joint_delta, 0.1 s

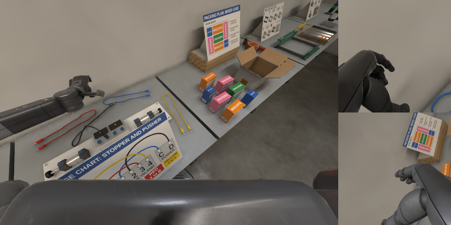R joints 91 64 -27 133 78 -82 145, 366 -183 643, 52 85 -7, 81 -52 -27, 96, tips 15 -12 123, 21 106 124, 4 106 125, -13 107 122, -28 104 102. L joints 59 76 -78 113 1 -55 88, 522 427 197, 47 23 -85, -83 -21 -52, 47, tips 15 -4 123, 15 -89 124, 6 -44 74, -10 -40 66, -21 -40 59. Torso joints 341. Base. Head 0 56. Camera 67 1 640, 55 0 -84, 0 -100 0

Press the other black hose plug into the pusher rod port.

L517441497437564469530500t500500500i500500500m500500500r500500500l500500500 B500500500 E500499
